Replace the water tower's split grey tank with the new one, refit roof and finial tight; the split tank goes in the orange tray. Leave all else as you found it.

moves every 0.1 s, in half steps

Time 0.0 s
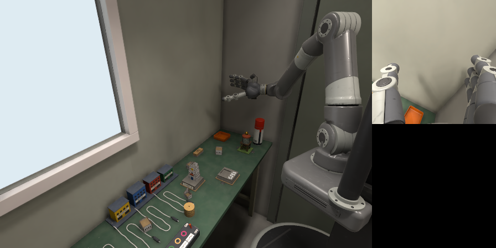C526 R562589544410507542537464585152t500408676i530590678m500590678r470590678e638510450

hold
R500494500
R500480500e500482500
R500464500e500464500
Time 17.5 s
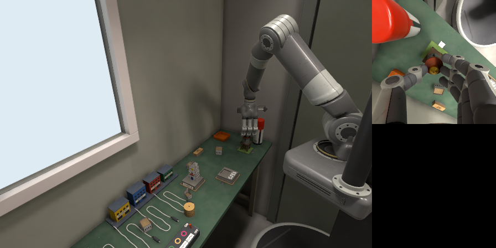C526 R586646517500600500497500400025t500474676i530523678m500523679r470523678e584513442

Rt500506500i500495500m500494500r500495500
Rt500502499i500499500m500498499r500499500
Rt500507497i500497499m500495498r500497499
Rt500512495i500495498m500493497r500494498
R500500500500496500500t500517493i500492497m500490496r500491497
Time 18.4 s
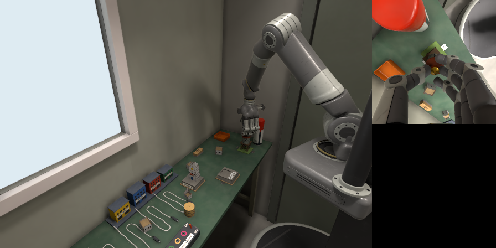C526 R585646518500600500530500405016t500482675i530511675m500521678r470511675e587511444

R501500496500394500500t500511496i500501501m500488496r500501501
R501500496502392501500t500510496i500502501m500490497r500502501
R503500497502394501500t500508497i500503501m500491498r500502501
R503500497500394500500t500507498i500503501m500492498r500503501
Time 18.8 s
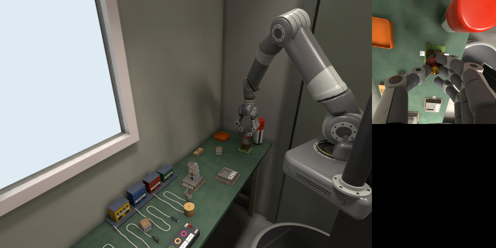C526 R585646518500600500590500456016t500481675i530512676m500520678r470512676e596508448

R503500497500392500500t500506498i500503501r500503501
R503500500500394500500t500506498
R503500500500394500500t500505498i500502501m500493498
R503500500499394502500r500501500
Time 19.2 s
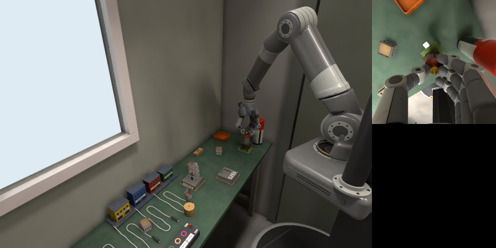C526 R585646518501600500594499534016t500480675i530515677m500520678r470515677e602506451

R504500498499392502500
R503500500500394500500m500494498r500501500
R503500500500394500500t500506498
R503500500499392502500
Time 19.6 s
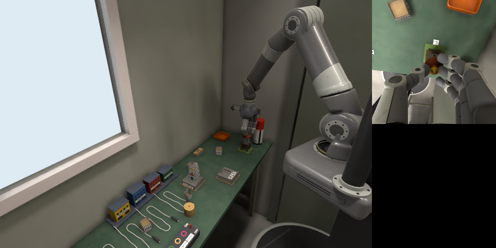C526 R585646517501600500539499592016t500480676i530515677m500519678r470516677e609505454

R502500501499394502500t500508498i500499500m500493498r500499500
R502500501500394500500
R502500501500394500500t500508497
R502500501499394502500t500507497
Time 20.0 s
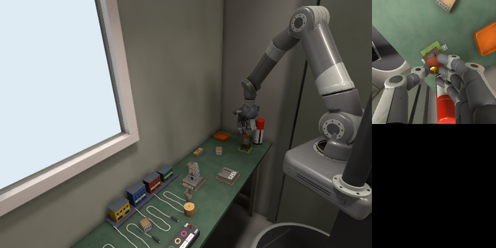C526 R586646517500600501460500592016t500480676i530515677m500519678r470515677e616504457

R499500502499394502500t500505498i500501500m500494498r500501500
R499500502500394500500t500504499m500495499
R499500502500394500500t500503499i500502500r500502501
R500500500500396500500t500504499m500494499
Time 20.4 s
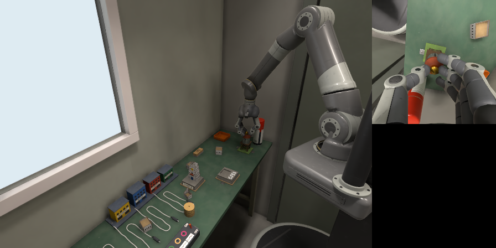C526 R586646517500600500406500534016t500480676i530516677m500519678r470516677e622505460

R500500500500396500500
R500500500498394499500m500495498
R500502500498394499500
R500502500500394500500t500503499
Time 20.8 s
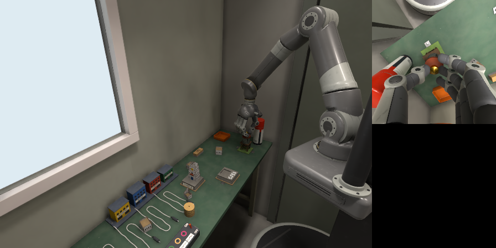C526 R586646517500600500411500455016t500480676i530517677m500519678r470517677e628506463

R500500500500396500500m500496499
R500500500500396500500
R500500500500394500500t500504499m500495499
R500500500500394500500
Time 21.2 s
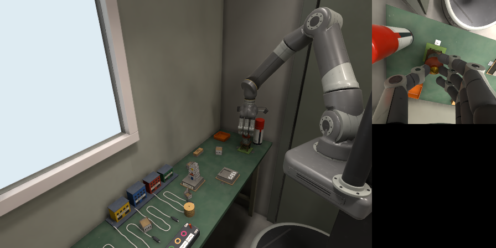C526 R586646517500600500471500404016t500480676i530517677m500519679r470517677e634507466

R498500499500396500500
R500500500500398500500
R500500500500416500500t500503499
R500500500500438500500m500496499e530512515
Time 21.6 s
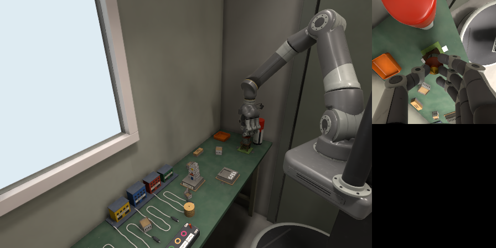C526 R586646518500600500543500410016t500479676i530517677m500519679r470517677e640509469

R500500500500466500500i500501501
Rt500502499r500501500
hold
hold
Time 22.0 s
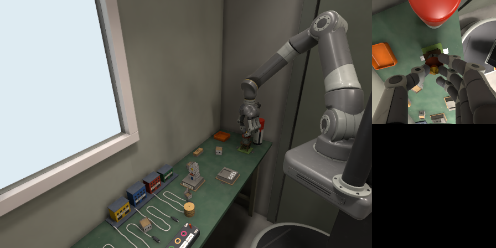C526 R586646518500600500556500417017t500479676i530518678m500519679r470517678e642511471

R501500498500500500500t500501499m500497499
R500500497500498500500t500501500m500499500
Rt500499500i500501500m500501500
R500500500500504500500t500498500i500502500m500503500r500502500
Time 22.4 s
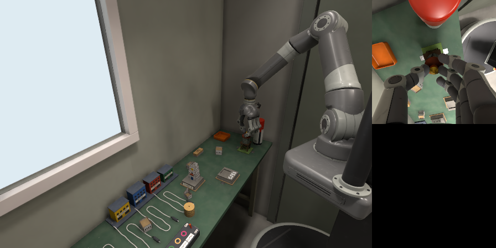C526 R586646517500600500557500418018t500478676i530518678m500519679r470517678e642511471

R500500500500524500500t500497500i500504500m500504500r500504500
R500500500500548500500t500496500i500505500m500505500r500505500
R500500500500574500500t500496500i500505500m500505500r500505500
R500500500500594500500m500503499
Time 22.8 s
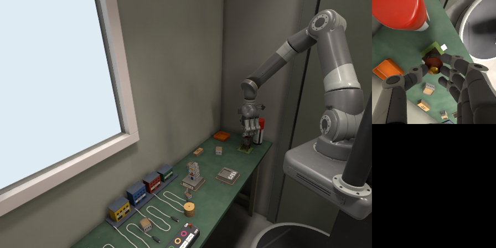C526 R586646517500600500515500401028t500474676i530523678m500525679r470523678e640509469

R500500500500604500500i500502500m500501499
R500498500500606500500r500501500
R500498500500604500500
R500500500500604500500
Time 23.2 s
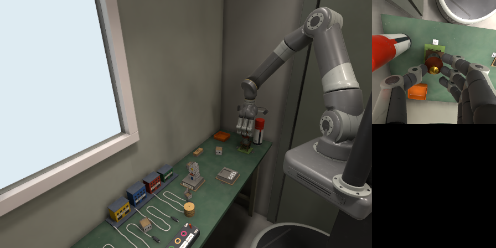C526 R586646517500600500439500421029t500473676i530525678m500525678r470524678e633507466

R500500500500604500500
R500500500500606500500
R500500500500606500500
R500498500500604500500
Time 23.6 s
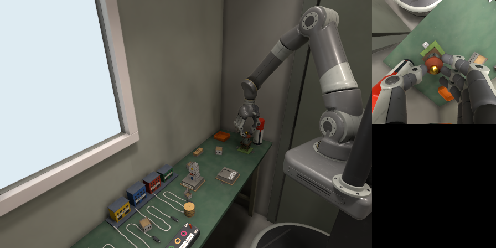C526 R586646517499600500401499490029t500473676i530525678m500525678r470524678e627505463

R500498500500604500500
R500500500500604500500
R500500500500604500500
R500500500500606500500
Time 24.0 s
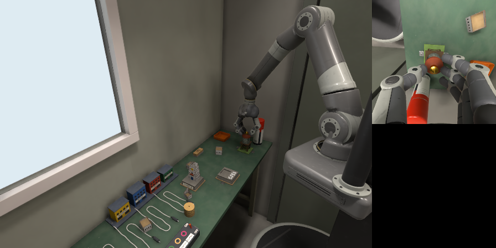C526 R586645517500600500424500565029t500473676i530525678m500525678r470524678e621504459

R500500500500606500500e479498490
R500500500500604500500
R501498498500604500500
R501498498500606500500
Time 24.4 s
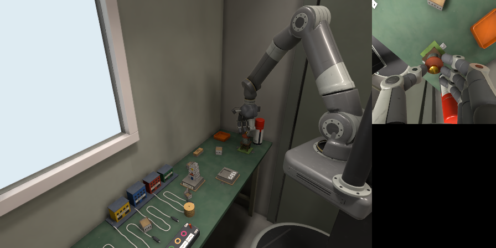C526 R586645517500600500494500600029t500473676i530525678m500525678r470524678e616504457

R500500500500606500500
R500500500500604500500
R500500500500604500500
R500500500500604500500
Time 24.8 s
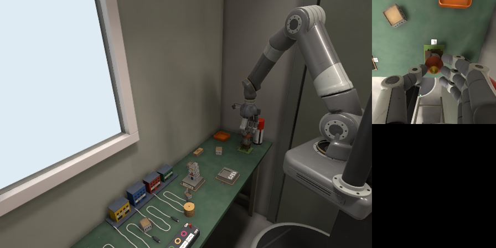C526 R586645517500600500569500573029t500473676i530525678m500525678r470524678e610504454

R500500500500604500500
R500500500500606500500
R500500500500604500500
R500500500500604500500
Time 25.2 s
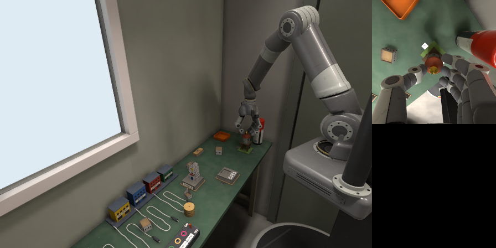C526 R586645517500600500600500501029t500473676i530525678m500525678r470524678e603505451

R500500500498604499500
R500500500498606499500
R500500500501606498500
R500500500501604498500e470510483
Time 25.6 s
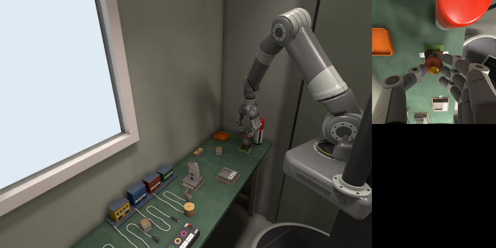C526 R586645517500600500569500428029t500473676i530525678m500525678r470524678e595507447

R500498500500604500500
R500500500500602500500
R498500499500584500500
R498500499500562500500e457520482
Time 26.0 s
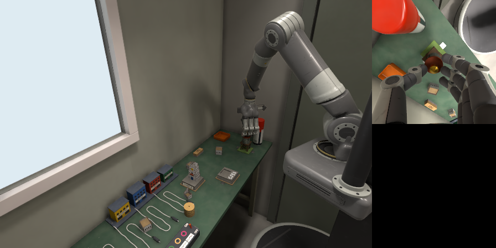C526 R585645517500600500506500400029t500473676i530525678m500525678r470524678e588510444

R502500501500534500500
hold
hold
hold
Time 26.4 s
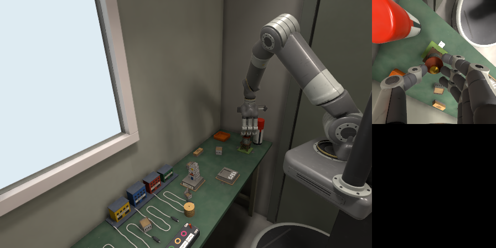C526 R585645517500600500497500400029t500473676i530525678m500525678r470524678e584512442

hold
Rt500506499i500495500m500495500r500496500
hold
Rt500506500i500495500
Rt500501500i500499500m500501500r500501500
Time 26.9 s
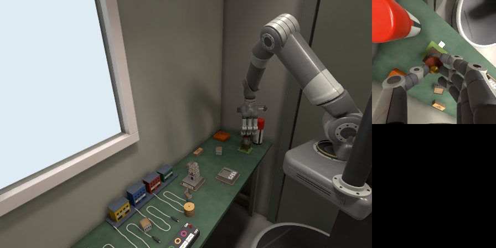C526 R585645517500600500497500400020t500478676i530520678m500521678r470521678e584512442

Rt500507498i500496499m500496499r500497500
Rt500516493i500492497m500491497r500492497
Rt500522490i500489496m500488496r500488496
Rt500518492i500492497r500492497
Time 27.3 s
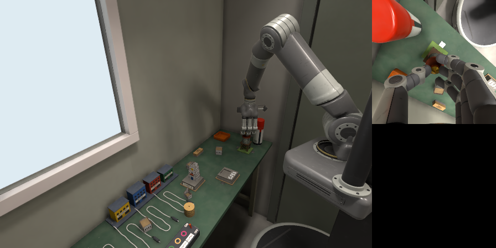C526 R586645518500600500497500400015t500483674i530511675m500521678r470512675e584512442

R501500496500488500500t500515494i500496499r500496499
R500500494500466500500t500512496i500500501r500500501
R501500496498440499500t500509496i500502501m500490497r500502501
R501500496498414499500t500508497i500503501m500492498r500503501
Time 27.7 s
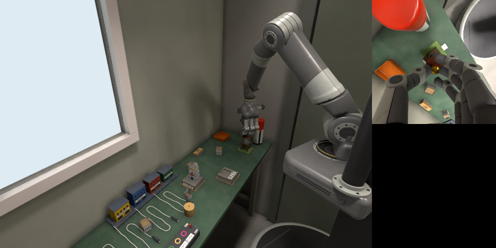C526 R585645518500600500530500405015t500482674i530510675m500521678r470512675e587511443

R501500496500398500500t500506498i500504501m500493498r500504501
R504500495500394500500t500504498m500494498
R504500495500394500500t500504499i500503501m500493498r500503501
R503500497498392499500
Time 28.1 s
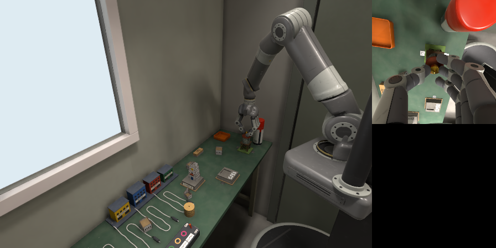C526 R585645517500600500590500456016t500480675i530514676m500520678r470515676e595507447

R503500500498392499500t500508497i500500501r500500501
R503500500500394500500i500499500r500499500
R503500500499394502500m500493498
R503500500500394500500t500507498
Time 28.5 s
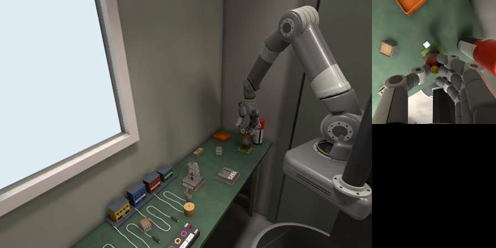C526 R585645517500600500594500535016t500481675i530514677m500520678r470515676e603505450

R503500500500394500500t500506498
R504500501500392500500m500494498
R503500503500394500500i500501500r500501500
R503500503500394500500t500505498
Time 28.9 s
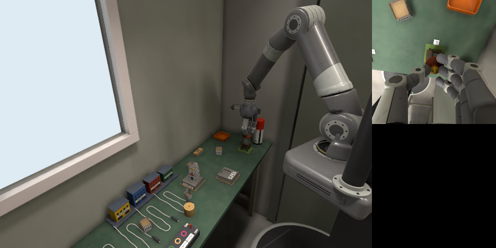C526 R585645517500600500540500592016t500481675i530514677m500520678r470515676e609504453

R503500503500392500500t500505499
R503500503500394500500
R500500503500394500500t500507498i500499500m500493498r500499500
R500500503500394500500
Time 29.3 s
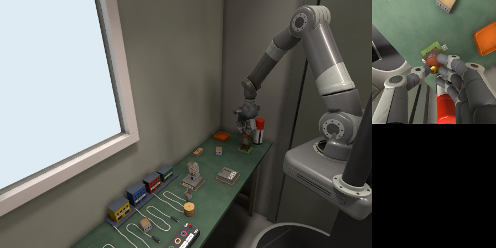C526 R586645517500600500461500592016t500481675i530514677m500520678r470515676e615504456

R500500503500394500500t500506498m500494498
R500500503500392500500t500505498i500501500r500501500
R499500502500394500500t500504499m500495499r500501501
R499500502500394500500r500502501
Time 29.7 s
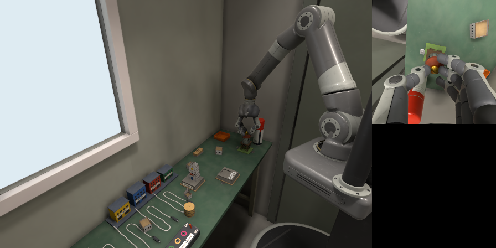C526 R586645517500600500406500535017t500480676i530514677m500520678r470516677e621504459

R499500502500394500500i500501501
R499500502499394502500t500504499
R500500500499394502500t500503499
R500502500500394500500i500501500m500496499r500501500
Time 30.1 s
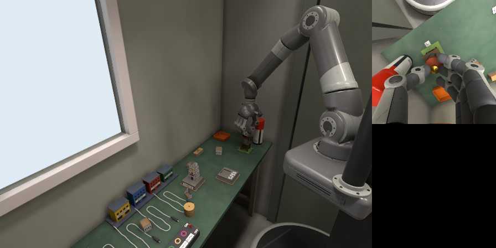C526 R586645517500600500411500455017t500480676i530515678m500520678r470517677e627505462

R498502499500394500500t500502499
R498500499500396500500t500501499m500497499r500502500
R500500500500396500500i500501500
R500502500500396500500t500504499i500499500m500496499r500499500
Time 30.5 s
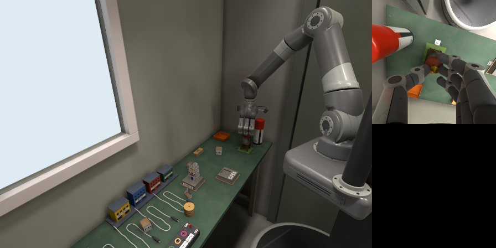C526 R586645517500600500471500404018t500479676i530516677m500520678r470518677e633507465

R500502500500394500500t500507498m500495498r500498500
R500500500500394500500t500510497i500497499m500494498r500496499
R501500498500406500500t500509497
R501500498500426500500t500507498r500499500e534514518
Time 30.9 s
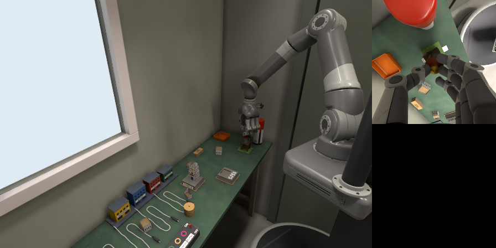C526 R585645518500600500544500410016t500481675i530514677m500520678r470515677e639509468

R501498498500452500500t500505498i500501500m500495498
R501494498500480500500t500504499r500502500e520508507
R501492498t500503500i500502501m500496499r500502501
R501494498t500502500
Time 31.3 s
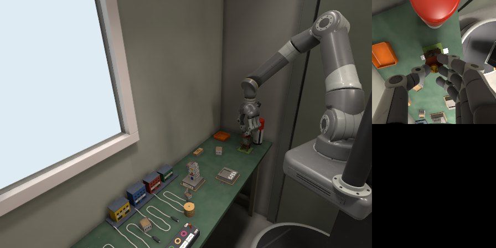C526 R586644517500600500557500418016t500480676i530515677m500520678r470517677e644511470

Rt500502499
Ri500501500m500497499r500501500
Rt500501499m500498499
Rt500501500m500499500
Rt500500501i500499500m500500501
Rt500499500i500501500m500502500r500501500
Rt500497500i500503500m500503500r500503500
R500500500500510500500t500496499i500505500m500504499r500504500
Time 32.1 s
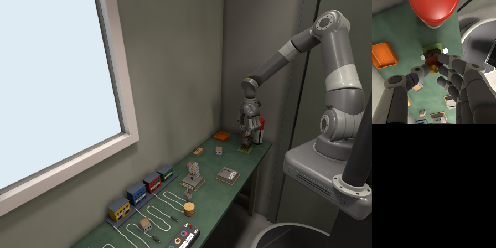C526 R586644517500600500555500417021t500478676i530518677m500522678r470520678e644510470

R500500500500532500500t500494500i500507501m500505500r500506501
R500500500500558500500m500503500
R498502499500582500500t500497500i500504500r500503500
R500502500500596500500i500502500
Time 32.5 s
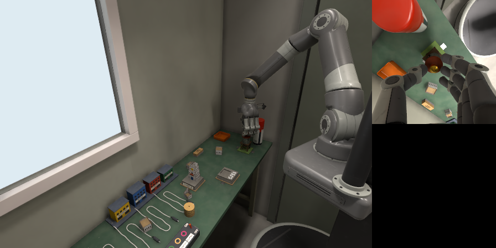C526 R586644517500600500508500400029t500473676i530524678m500525678r470524678e641509468

R500500500500600500500
R500500500500600500500
R500502500500600500500
R500500500500600500500
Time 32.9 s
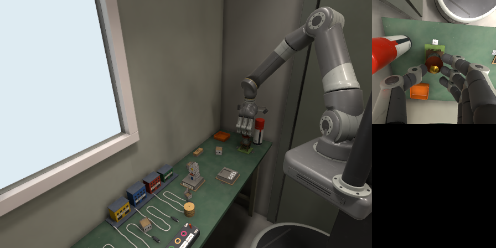C526 R586644517500600500436500423029t500473676i530524678m500525678r470525678e634507465

R500500500500600500500
R500500500500600500500
R500502500500600500500
R500500500500598500500
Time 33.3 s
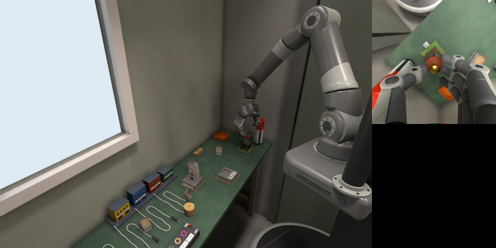C526 R586645517500600500401500489029t500473676i530524678m500525678r470525678e629505463

R498500499500598500500
R500502500500600500500
R501502498500600500500
R500500500500600500500
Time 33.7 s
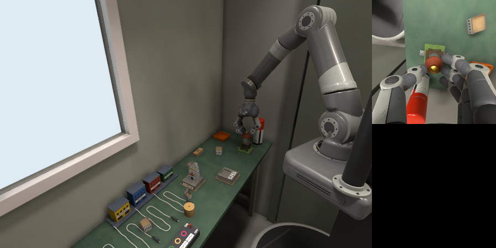C526 R586645517500600500421500561029t500473676i530524678m500525678r470525678e623505460

R500500500500600500500
R500500500500590500500
R500502500500570500500
R500502500500544500500e494500498
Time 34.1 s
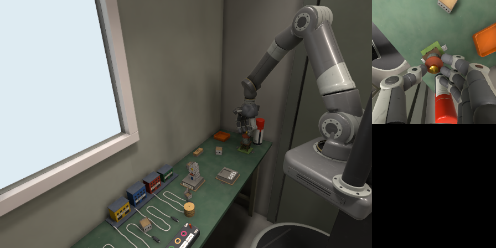C526 R586645517500600500471500596029t500473676i530524678m500525678r470525678e618504458

R500500500500520500500
hold
hold
hold
Rt500505500i500495500m500494500r500495500
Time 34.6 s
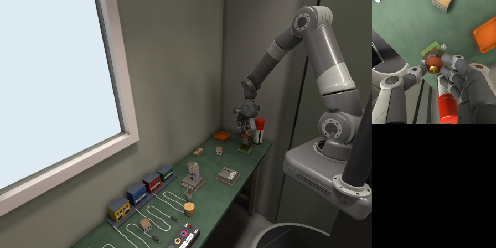C526 R586645517500600500476500597029t500473676i530524678m500525678r470525678e618504458

hold
Rt500505500i500495500m500494500
Rt500503499i500499500m500498499r500499500
Rt500511496i500495498m500494498r500495498
Rt500518493i500491497m500490497r500491497
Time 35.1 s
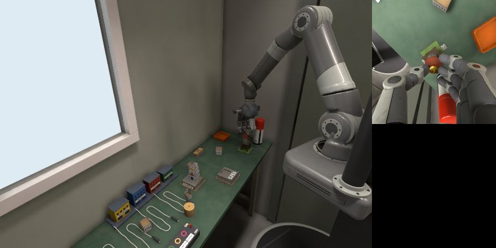C526 R586645517500600500475500597018t500478675i530519678m500519678r470519678e618504458

R500500500500488500500t500518492i500491497m500489496r500491497
R499500502500468500500t500516493m500488496r500494498
R500500503500442500500t500513495r500498500
R499498504502416501500t500510497i500500501m500489497r500500501
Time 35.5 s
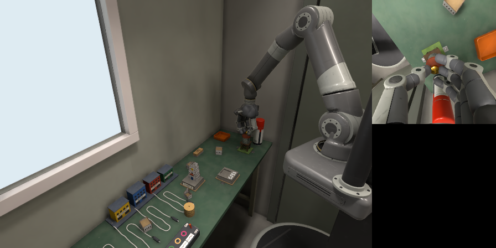C526 R586645517500600499453500588015t500482674i530510675m500520678r470511675e620504458

R499498504502402501500t500508497i500502501m500491497r500502501
R499498502500398500500t500507498i500503501m500492498r500502501
R499500502500398500500t500505499i500503501m500493498r500503501
R499500502500398500500t500503499i500503501m500494498r500503501
